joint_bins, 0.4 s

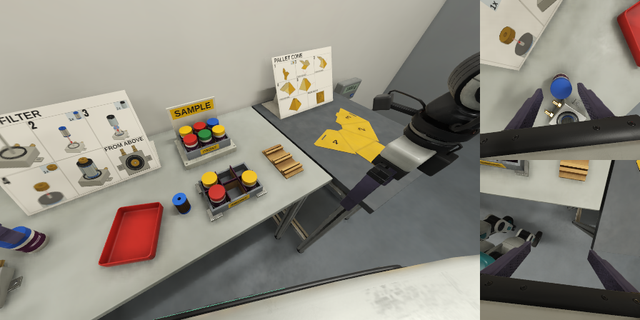R joints 82 89 -67 135 -79 101 29, 290 -349 179, 0 0 -100, 32 -95 0, 128. L joints 99 88 -102 93 90 -87 -21, 381 545 99, 0 0 -100, -44 -90 0, 77. Torso joints 400. Base. Camera 147 -14 516, 65 -12 -75, -18 -98 0

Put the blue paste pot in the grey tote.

128 128 128 128 128 128 128 255 118 128 123 129 127 143 129 154 128 128 128 128
